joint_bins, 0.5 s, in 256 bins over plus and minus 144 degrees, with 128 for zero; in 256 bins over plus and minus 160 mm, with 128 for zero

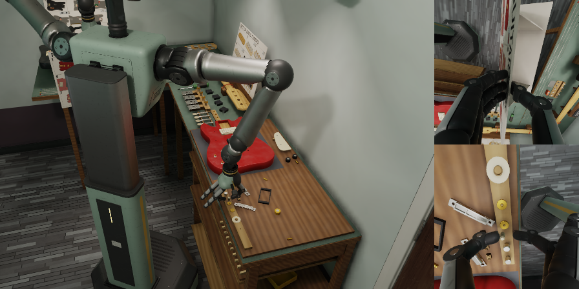R joints 27 105 -127 129 10 -25 -48, 10 -445 46, 0 1 -100, -57 82 1, 20, tips 0 -20 129, 23 101 131, 0 17 131, -23 103 129. L joints 157 62 -147 118 -84 21 -3, 434 413 402, 5 5 -100, 72 69 8, 0, tips 0 9 144, 23 -6 146, 0 -6 146, -23 -6 146. Torso joints 870. Base. Camera -1059 -747 1122, 77 26 -59, 33 -94 2

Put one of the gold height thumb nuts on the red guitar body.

128 127 128 127 128 129 128 40 128 128 128 128 128 128 128 128 128 128 128 128 128 128 128 128 128 128 128 0 128 128 128 128 128 128 128 128 128 128 128 128 128 128 128 128
